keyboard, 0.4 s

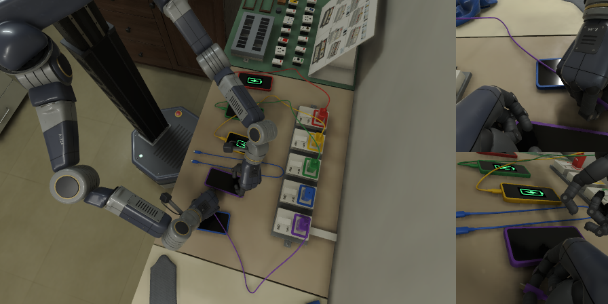R -123 915 181, -17 93 32, 81 -5 58, 0, tips 19 36 106, 19 54 107, 7 46 61, -10 42 56, -22 41 51. L -9 868 222, -44 89 8, -18 -18 97, 11, tips 17 -29 106, 18 -65 108, 7 -44 74, -10 -41 66, -21 -39 59. Base. Camera 920, -4 93 36, 100 4 0

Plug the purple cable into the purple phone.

R> r2 thumb 0 -2 1 index 0 1 1 middle 0 0 2
